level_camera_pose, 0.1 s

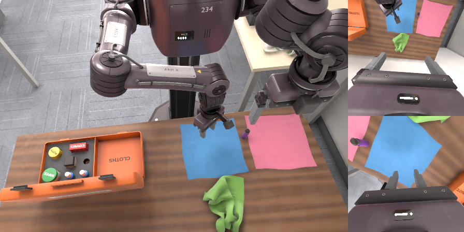R 115 811 408, 4 100 -8, -73 -3 -68, 43. L 224 447 262, 0 100 0, 99 0 12, 110. Base. Camera 939, -1 86 51, 100 2 0
R529703352504600492427497432043 L556612315500600500599500512110 B500500500

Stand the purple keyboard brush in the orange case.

R540703354503600494430498428043
